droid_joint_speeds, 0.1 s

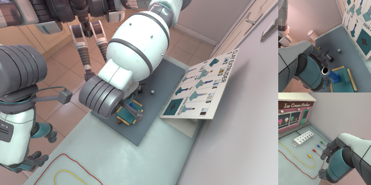R joints 159 38 -105 94 -102 97 -87, 832 -213 258, 0 0 -100, 73 -69 0, 29, tips 22 34 153, 34 83 155, 9 83 154. L joints 157 17 -117 80 130 -115 -168, 729 77 170, 0 -2 -100, 74 -67 1, 33, tips 21 -31 153, 34 -85 155, 9 -84 154. Torso joints 276. Camera 959 1 689, -42 22 -88, 36 93 6

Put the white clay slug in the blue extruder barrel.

[-0.06, -0.02, 0.01, 0.41, 0.01, 0.00, 0.33, 0.75, 0.000, 0.000, 0.000, 0.000, 0.000, 0.000, 0.000, 0.000, 0.000, 0.17, 0.00, -0.21, -0.16, 0.50, 0.04, 0.51, 0.72, 0.000, 0.000, 0.000, 0.000, 0.000, 0.000, 0.000, 0.000, 0.000, 0.014]
